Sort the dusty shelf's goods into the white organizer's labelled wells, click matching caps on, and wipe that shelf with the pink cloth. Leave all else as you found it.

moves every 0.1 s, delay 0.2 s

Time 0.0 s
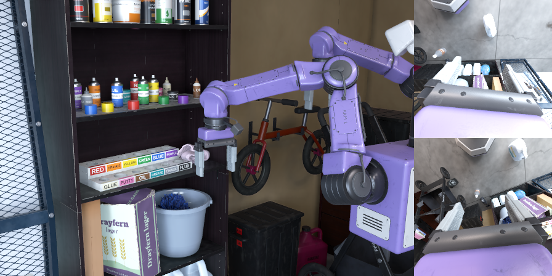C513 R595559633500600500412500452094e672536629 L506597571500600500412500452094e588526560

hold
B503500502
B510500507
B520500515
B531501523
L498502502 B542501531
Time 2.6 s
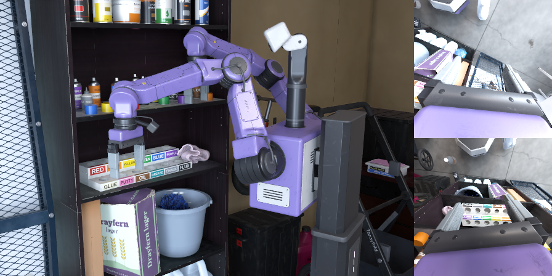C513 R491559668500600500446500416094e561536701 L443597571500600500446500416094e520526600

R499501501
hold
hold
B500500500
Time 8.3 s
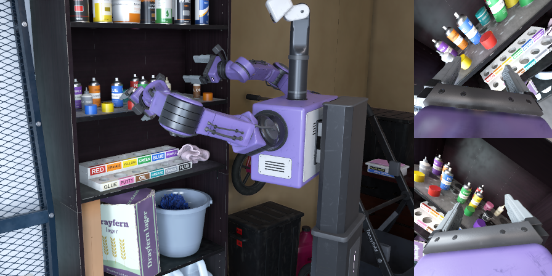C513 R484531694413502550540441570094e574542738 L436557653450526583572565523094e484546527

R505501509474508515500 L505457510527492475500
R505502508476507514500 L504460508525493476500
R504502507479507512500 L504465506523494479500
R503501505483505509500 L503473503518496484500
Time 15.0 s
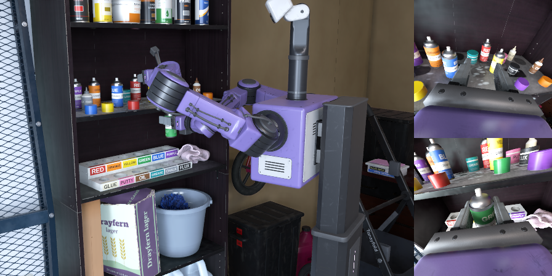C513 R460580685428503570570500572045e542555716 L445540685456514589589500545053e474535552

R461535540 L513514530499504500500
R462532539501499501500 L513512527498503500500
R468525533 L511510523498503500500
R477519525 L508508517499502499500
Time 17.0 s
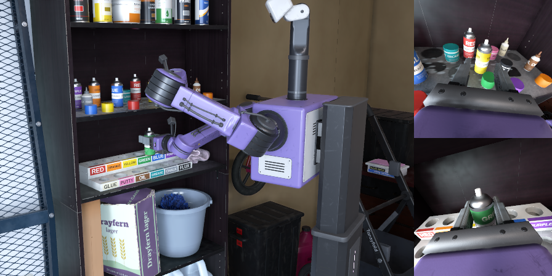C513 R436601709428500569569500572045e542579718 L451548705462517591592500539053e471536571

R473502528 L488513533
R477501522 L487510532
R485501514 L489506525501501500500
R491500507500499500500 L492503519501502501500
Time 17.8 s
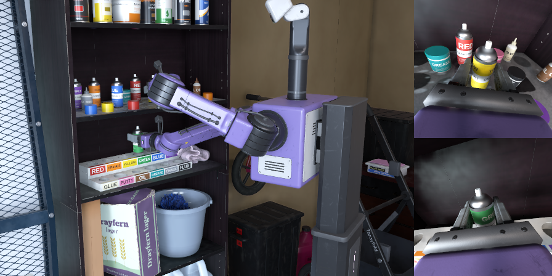C513 R424603721427500568568500573045e540582713 L445554721461518591592500539053e471540588

R500512499 L500499500
R501512499
R501511499
R501509500
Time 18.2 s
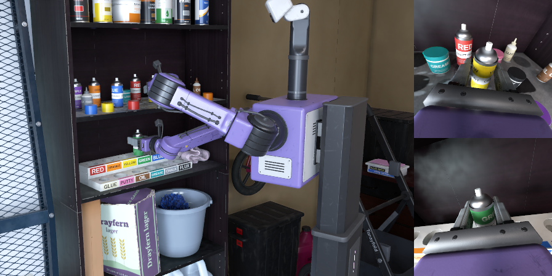C513 R424606721427500568568500573045e540584712 L445554722462518591592500539053e471539588

R500506500
hold
hold
hold
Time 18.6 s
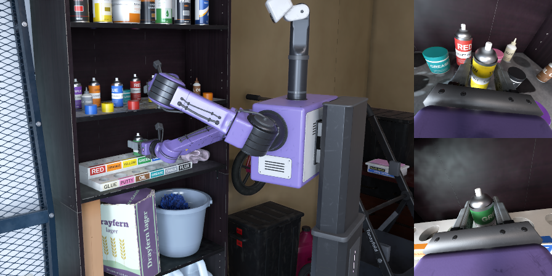C513 R424609721427500568568500573045e540585711 L445554722462518591592500539053e471540588

R500499500500500500510 L500500500500500500460
L500500500500500500460
L500500500500500500460
L500500500500500500490
R501499499 L500498498500500500490
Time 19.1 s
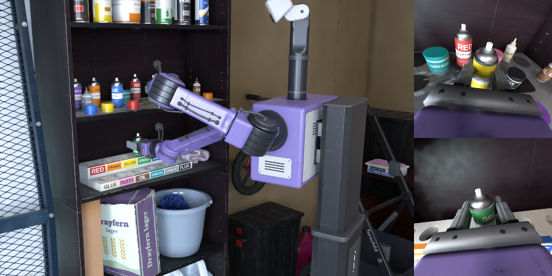C513 R424609721427500568568500573055e540585711 L445554722462518591592500539041e471540588

R503498497 L499494495500499500490
R509495492 L497491485500497500500
R516490485500499499500e506495513 L495490472500496500500
R524485478499498499500e511491520 L495490458499495500500
R529481473499498499500 L497491448499495500500
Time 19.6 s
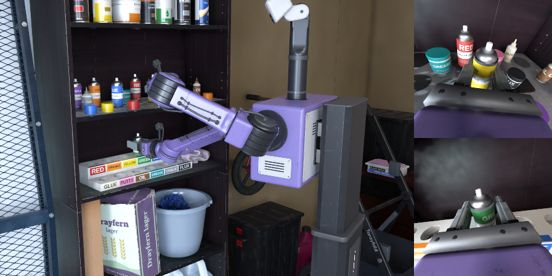C513 R426608719427500568568500573055e541584713 L444552719460518590592500540041e471538584

R532478470499498499500 L502491441498496499500
R533477470499498498500 L508492437498497499500
R534476470498498497500 L512494435498498499500
R535474470497497497500 L515499435498499499500
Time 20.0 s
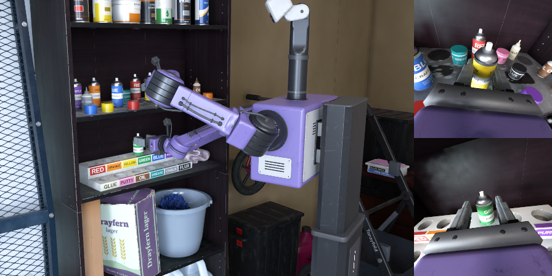C513 R436602710425502566566500575055e544579720 L443549701456519588589500545041e471535566

R535472470497497497500 L513507437498499499500
R534472470497497496500 L509519442498499499500
R534472470497498496500 L501532451
R534471470496498495500e504476504 L492546462500499500500
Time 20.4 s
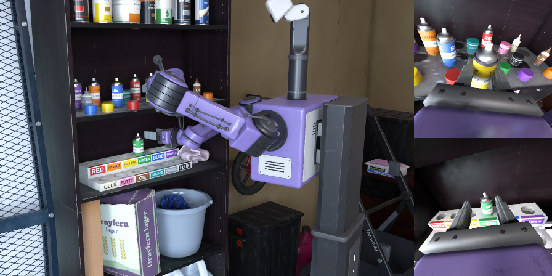C513 R448593699423507563563500578055e547570725 L448550678454521586588500547041e476539544

R533469469496498496500 L484555472501499500500
R530466469496497495500 L481560479502499501500
R520462469497497496500 L480560489503498501500
R506456470497497496500 L482559500502496501500
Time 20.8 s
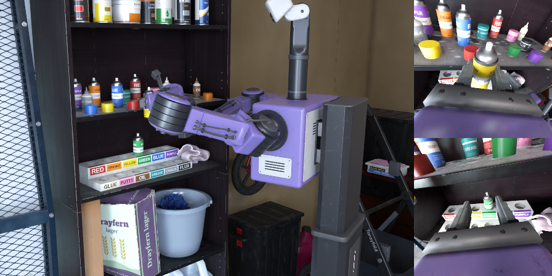C513 R458584690421513560561500579055e548564726 L446563666453521586588500548041e477549535

R488453474498498496500 L483554516502494501500
R470452480498498496500 L482548530501493501500
R456456488498497496500 L481540541501493501500
R447462496497496497500 L479534545500492501500
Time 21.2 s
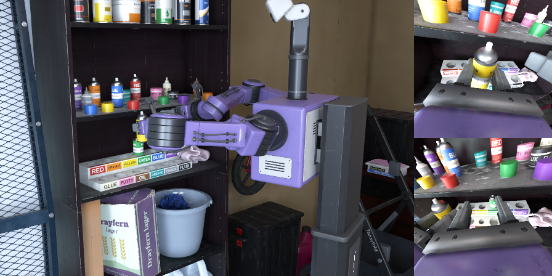C513 R461567678420520557558500581055e545554719 L438586666449518584585500552041e471560540

R444470502497495498500 L480529545500492500500
R443477506498496498500 L482526543500492500500
R449484507499496498500 L485521537500493500500
R458489507499497499500e487510477 L488516529500495501500
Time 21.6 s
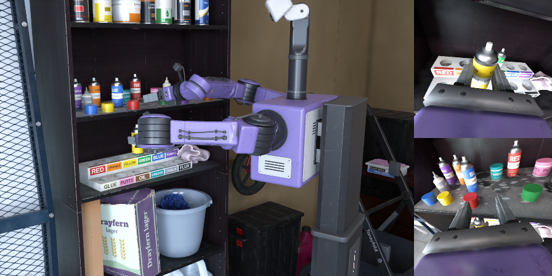C513 R443555677419525553555500584055e539556711 L431598681441518579580500560041e464564560

R471494505 L491510519500496500500
R483497503500498500500 L495505511
R492498502 L498501505
L500499502
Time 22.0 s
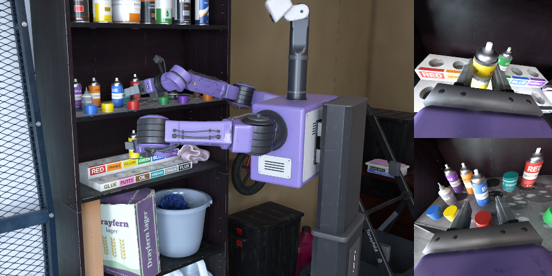C513 R429551679418528550553500585055e535558704 L427605690437517576577500564041e463567570

hold
hold
hold
R491500506500500500507 L493500508500500501500
R481501511 L485500517
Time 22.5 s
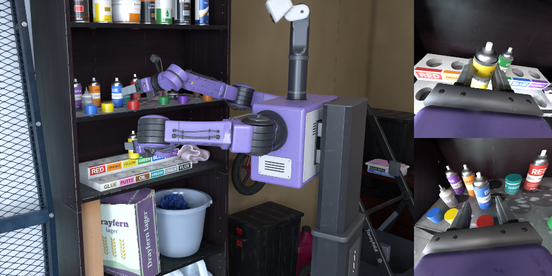C513 R427551679418528550552500586055e535558703 L426605692436518575576499565041e463567571

R470502518 L477501527
R464503521 L473502531
R465502521 L475502529
R471502517 L480501524
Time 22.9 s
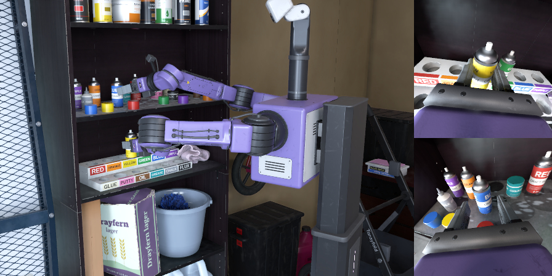C513 R420551684418528550552500586062e533559698 L421605698436517575576500565041e463568579

R482501511500500501500 L487500516
R490500506 L493500509
L497502504
L500505501
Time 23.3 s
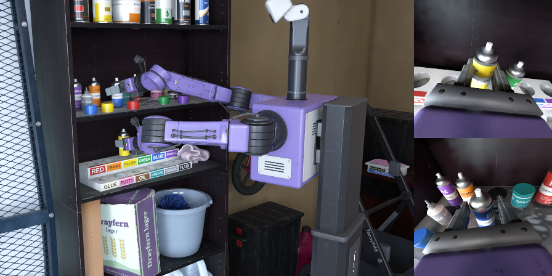C513 R411552689418528550552500586062e531560692 L414606706436517575576500565041e464570586

R500499500 L500509500
L500511499
L500512500
L501512500
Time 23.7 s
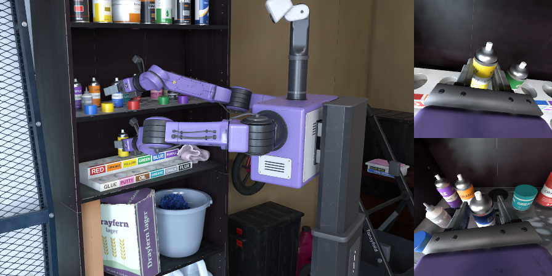C513 R410552690418528550552500586062e531559691 L413608707436517575576500565041e464572588

L501511500
L501509500
L500505500
hold
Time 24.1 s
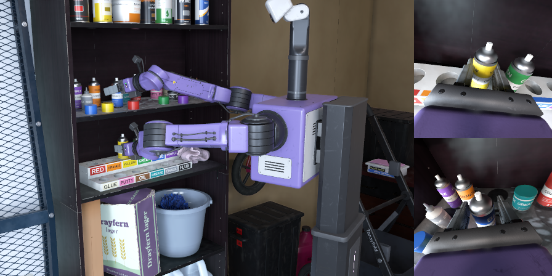C513 R410552690418527550552500586062e531559691 L413612707436517575576500565041e464575588

hold
hold
R500500500500500500460 L501500500500500500514
R500500500500500500460
